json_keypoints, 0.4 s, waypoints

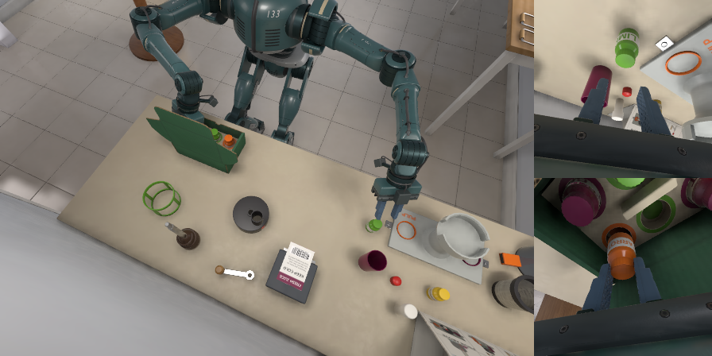R 574 -65 877, 31 -14 -94, 39 92 -1, 28. L 578 633 900, 45 22 -86, -45 89 -1, 38. Base. Camera 914 384 1612, -38 -16 -91, -41 91 1
{"right": {"points": [536.2, -47.8, 990.3, 564.2, -86.7, 877.6, 582.8, -42.3, 877.2]}, "left": {"points": [523.9, 606.2, 1003.7, 565.2, 659.0, 900.0, 591.5, 607.0, 900.4]}, "base": [0.0, 0.0, 0.000]}

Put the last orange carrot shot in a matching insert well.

{"right": {"points": [535.4, -49.4, 976.2, 564.2, -86.5, 863.6, 581.3, -45.7, 863.2]}, "left": {"points": [527.4, 607.3, 975.3, 567.3, 662.9, 871.6, 596.3, 605.6, 872.0]}, "base": [0.1, 0.1, 0.000]}
